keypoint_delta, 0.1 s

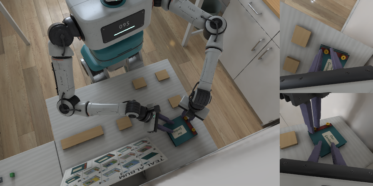R 186 986 275, 74 66 -11, -15 0 -99, 35. L 269 982 323, 0 100 0, 83 -1 -55, 28. Base. Camera 1024, 3 90 43, 100 -3 0

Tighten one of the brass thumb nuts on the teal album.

R500502500499502500499502500 L500500500477500515523500485 B500500500
